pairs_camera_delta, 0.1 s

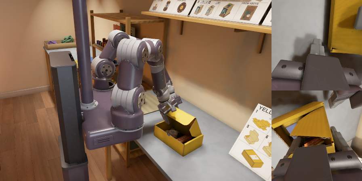R 210 153 1233, 38 74 56, 78 -58 24, 72. L 265 162 1341, 35 94 5, -85 34 -39, 0. Base. Camera 756, 2 -92 -40

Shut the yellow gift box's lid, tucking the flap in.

R: position x=-4 y=+0 z=-2 rotation rx=-0.1 ry=+0.0 rz=+0.1 grip=-2 | L: position x=+2 y=+1 z=+1 rotation rx=-0.1 ry=+0.0 rz=+0.1 grip=+1 | base forward=+0 left=+0 turn_left=+0.0
